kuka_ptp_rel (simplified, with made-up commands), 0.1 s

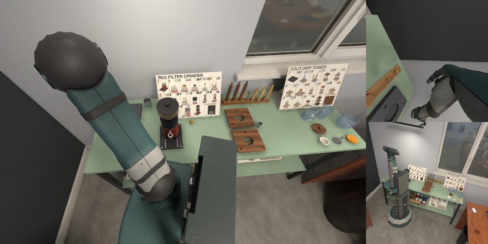R joints 33 20 137 -29 -56, 465 -283 233, 10 -66 -75, 99 16 -1, 49, tips 15 3 124, 15 90 125, 6 44 74. Torso joints 719. Base. Head -77 54. Camera -44 102 861, 13 -57 -81, -98 -22 0

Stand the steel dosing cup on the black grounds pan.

PTP_REL {A1 2.51, A2 1.23, A3 -1.94, A4 0.29, A5 -0.44}
GRIP(49.1)
